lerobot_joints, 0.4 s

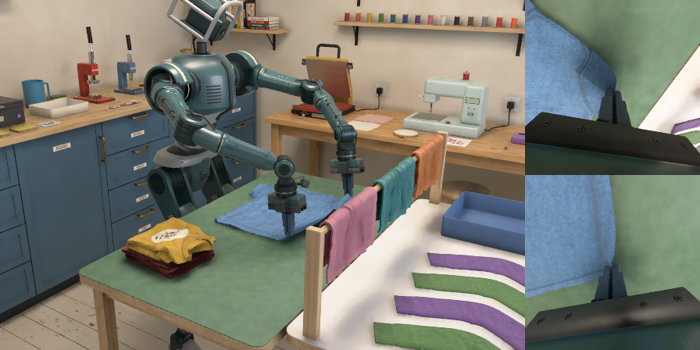R joints 76 37 -99 67 -97 64 -57, 573 -265 816, 11 0 -99, 99 1 11, 3. L joints 82 10 -107 52 94 -56 -47, 621 60 846, 20 -16 -97, 98 4 19, 3. Torso joints 420. Base. Camera 1333 -1582 1534, -52 79 -33, 84 55 0
{"right_j1.pos": 76.1, "right_j2.pos": 36.7, "right_j3.pos": -99.4, "right_j4.pos": 67.3, "right_j5.pos": -97.3, "right_j6.pos": 64.0, "right_j7.pos": -56.7, "right_grip.pos": 3, "left_j1.pos": 81.7, "left_j2.pos": 10.4, "left_j3.pos": -106.8, "left_j4.pos": 51.5, "left_j5.pos": 94.1, "left_j6.pos": -56.1, "left_j7.pos": -46.8, "left_grip.pos": 3, "t1.pos": 420.3, "forward.pos": 0.0, "left.pos": 0.0, "turn_left.pos": 0.0}

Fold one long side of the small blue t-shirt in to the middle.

{"right_j1.pos": 78.6, "right_j2.pos": 43.3, "right_j3.pos": -102.0, "right_j4.pos": 80.5, "right_j5.pos": -103.7, "right_j6.pos": 60.3, "right_j7.pos": -47.7, "right_grip.pos": 0, "left_j1.pos": 90.2, "left_j2.pos": 17.2, "left_j3.pos": -113.2, "left_j4.pos": 74.2, "left_j5.pos": 85.7, "left_j6.pos": -53.6, "left_j7.pos": -27.2, "left_grip.pos": 0, "t1.pos": 420.9, "forward.pos": 0.1, "left.pos": 0.1, "turn_left.pos": 0.0}
